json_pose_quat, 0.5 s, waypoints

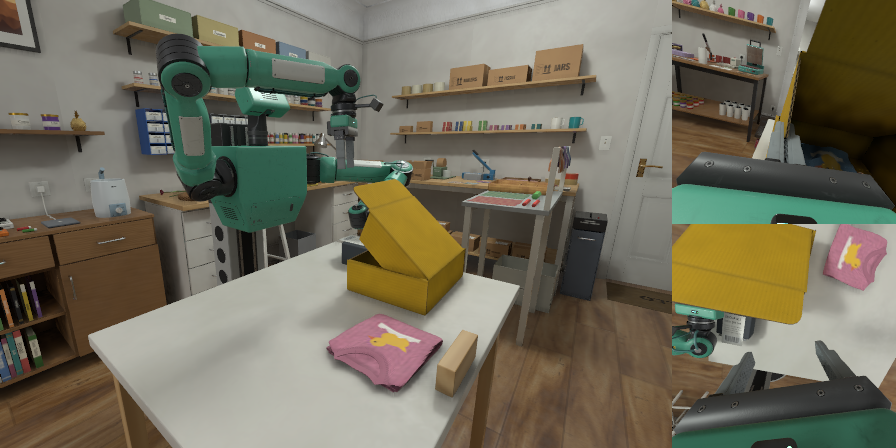R 510 -63 347, 6 0 -100, 39 -92 2, 86. L 603 181 140, 100 6 0, 6 -100 4, 2. Base. Camera 1035 -760 401, -61 76 -25, 78 63 0
{"right": {"position": [0.510, -0.063, 0.347], "rotation": [0.006, 0.980, 0.198, 0.029], "gripper": 0.086}, "left": {"position": [0.603, 0.181, 0.140], "rotation": [0.004, -0.708, -0.035, -0.706], "gripper": 0.002}, "base": [0.000, 0.000, 0.000]}

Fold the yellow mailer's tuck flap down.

{"right": {"position": [0.533, -0.027, 0.343], "rotation": [0.006, 0.928, 0.372, 0.021]}, "left": {"rotation": [0.003, -0.710, -0.035, -0.703], "gripper": 0.000}}
